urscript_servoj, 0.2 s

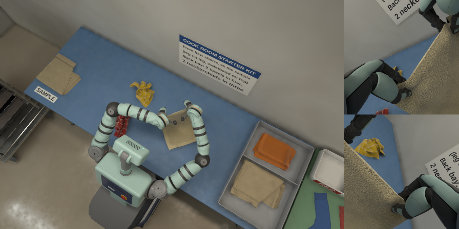R joints 113 54 -50 74 122 -98 28, 662 -107 206, 4 -2 -100, 65 76 1, 2, tips 11 26 104, 18 39 104, 2 42 107. L joints 148 37 -89 87 141 -129 160, 544 -7 208, 2 -2 -100, -80 -61 -1, 1, tips 13 -28 104, 18 -41 105, 2 -41 106. Torso joints 89. Base. Camera 127 -360 1707, 28 20 -94, 52 -85 -2
servoj([1.9704, 0.9379, -0.8729, 1.2951, 2.1226, -1.7075, 0.4849]) # right
rq_move(248) # right
set_thumb([0.011, 0.026, 0.104]) # right
set_index([0.018, 0.039, 0.104]) # right
set_middle([0.002, 0.042, 0.107]) # right
servoj([2.5879, 0.6403, -1.5583, 1.5198, 2.4627, -2.2545, 2.7860]) # left
rq_move(253) # left
set_thumb([0.013, -0.028, 0.104]) # left
set_index([0.018, -0.041, 0.105]) # left
set_middle([0.002, -0.041, 0.106]) # left
set_torso([0.089])
set_base([0.000, 0.000, 0.0000])

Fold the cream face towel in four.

servoj([2.0170, 0.9690, -0.8597, 1.2754, 2.1983, -1.7645, 0.5035]) # right
rq_move(255) # right
set_thumb([0.017, 0.062, 0.086]) # right
set_index([0.015, 0.017, 0.091]) # right
set_middle([0.005, 0.026, 0.097]) # right
servoj([2.6631, 0.6078, -1.5739, 1.4504, 2.5347, -2.2956, 2.7611]) # left
rq_move(255) # left
set_thumb([0.018, -0.062, 0.086]) # left
set_index([0.014, -0.017, 0.090]) # left
set_middle([0.005, -0.026, 0.097]) # left
set_base([0.000, 0.000, -0.0001])
